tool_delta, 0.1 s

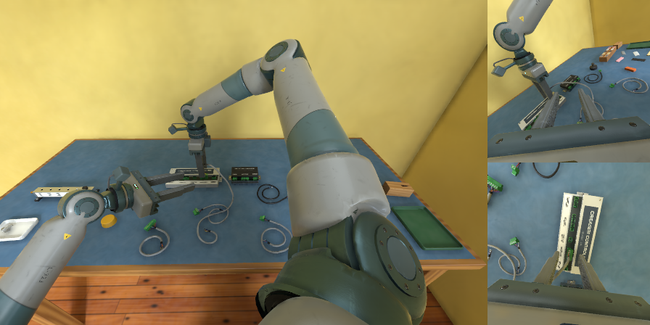R -168 527 648, 0 100 0, -2 0 100, 48. L -181 424 462, 62 36 70, 69 16 -70, 48. Camera 596, 0 60 80, 100 -1 0

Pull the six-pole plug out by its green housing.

R500500503500500500500 L500500500
